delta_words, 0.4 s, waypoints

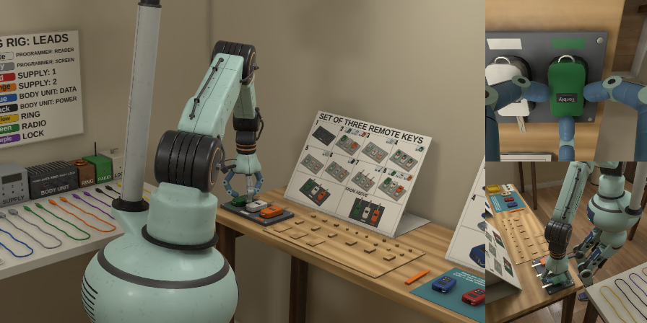R 21 749 2015, 0 100 1, -22 0 98, 39, tips 0 -28 133, 25 14 133, -22 13 132. Base. Camera 770, 0 30 95, 100 -2 0

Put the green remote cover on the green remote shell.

R down 1 tipaway 0 open 8t500496500i502502500m495502501 B500500500
